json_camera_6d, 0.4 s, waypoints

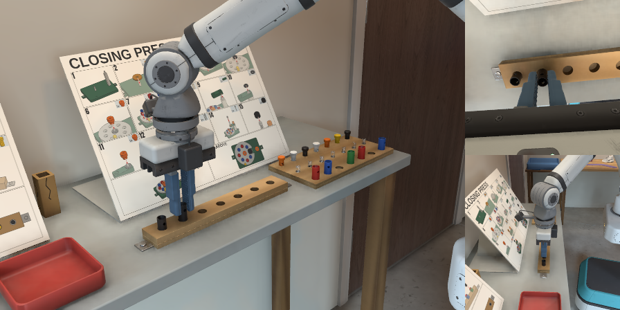R -82 81 827, 2 93 38, 78 -25 57, 14. Camera 424, -3 -93 -38
{"arm": {"position": [-0.082, 0.081, 0.827], "rotation": [-0.623, -0.280, 0.730, 0.782, -0.252, 0.570], "gripper": 0.014}}

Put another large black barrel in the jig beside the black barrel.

{"arm": {"position": [-0.082, 0.090, 0.831], "rotation": [-0.622, -0.281, 0.731, 0.783, -0.252, 0.569], "gripper": 0.000}}
